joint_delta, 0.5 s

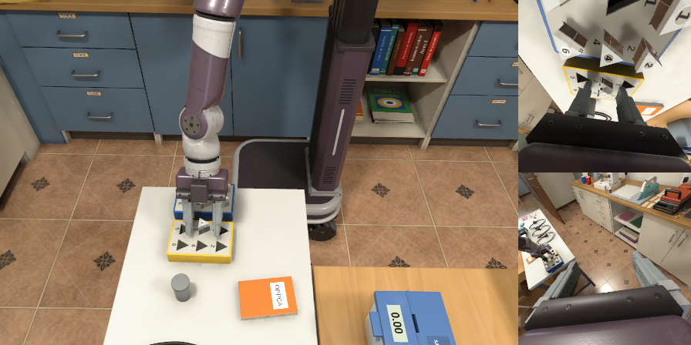R joints -25 -8 66 90 -51 -37 -152, 439 104 390, 47 74 -49, 84 -54 -1, 94. L joints 67 68 39 49 87 -9 -68, 233 686 48, 2 44 -90, -100 4 0, 45. Torso joints 859. Camera 132 1166 755, -1 -67 -75, -100 -1 2

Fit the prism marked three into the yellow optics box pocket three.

R501500500500499499500500 L499400534568491499510500
